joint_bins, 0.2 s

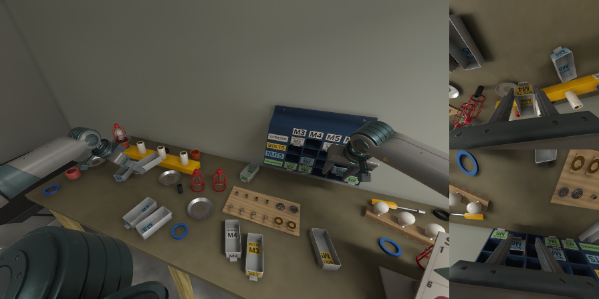R joints 87 11 -85 77 -117 74 -129, 787 49 175, 48 15 -87, -30 95 0, 60. L joints 117 119 -112 104 82 -65 -9, 365 753 105, 50 5 -86, -9 100 1, 51. Torso joints 736. Base. Head 38 34. Camera 123 59 630, 65 51 -56, 62 -78 0

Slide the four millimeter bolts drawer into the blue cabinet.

128 124 128 117 129 125 122 120 128 123 134 155 118 118 164 80 128 128 128 128 128 128
